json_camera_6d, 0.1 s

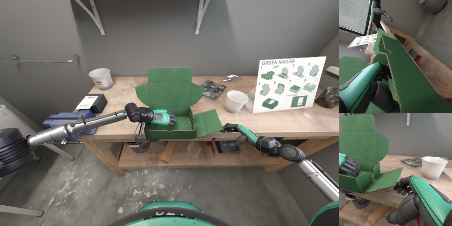R 258 117 538, -62 41 67, 2 -84 54, 60, tips 15 9 124, 21 85 125, 4 85 125, -12 85 122, -28 87 109. L -31 61 621, 3 27 96, -100 3 2, 70, tips 11 -5 124, 18 -90 125, 4 -92 125, -13 -92 122, -28 -94 107. Base. Head 0 43. Camera 503, 0 -70 -71
{"right": {"position": [0.258, 0.117, 0.538], "rotation": [-0.786, -0.345, -0.512, 0.019, -0.843, 0.538], "gripper": 0.060, "thumb": [0.015, 0.009, 0.124], "index": [0.021, 0.085, 0.125], "middle": [0.004, 0.085, 0.125], "ring": [-0.012, 0.085, 0.122], "little": [-0.028, 0.087, 0.109]}, "left": {"position": [-0.031, 0.061, 0.621], "rotation": [0.027, 0.962, -0.271, -0.999, 0.034, 0.022], "gripper": 0.070, "thumb": [0.011, -0.005, 0.124], "index": [0.018, -0.090, 0.125], "middle": [0.004, -0.092, 0.125], "ring": [-0.013, -0.092, 0.122], "little": [-0.028, -0.094, 0.107]}, "base": [0.000, 0.000, 0.000], "head": [-0.005, 0.748]}

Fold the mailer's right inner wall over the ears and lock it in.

{"right": {"position": [0.248, 0.090, 0.528], "rotation": [-0.787, -0.322, -0.526, -0.037, -0.827, 0.561], "gripper": 0.060, "thumb": [0.015, 0.010, 0.124], "index": [0.021, 0.085, 0.125], "middle": [0.004, 0.085, 0.125], "ring": [-0.012, 0.085, 0.122], "little": [-0.028, 0.087, 0.109]}, "left": {"position": [-0.035, 0.071, 0.635], "rotation": [0.021, 0.958, -0.286, -1.000, 0.020, -0.005], "gripper": 0.074, "thumb": [0.015, -0.002, 0.125], "index": [0.021, -0.091, 0.125], "middle": [0.004, -0.092, 0.125], "ring": [-0.013, -0.093, 0.122], "little": [-0.028, -0.094, 0.108]}, "base": [0.000, 0.000, 0.000], "head": [-0.005, 0.748]}
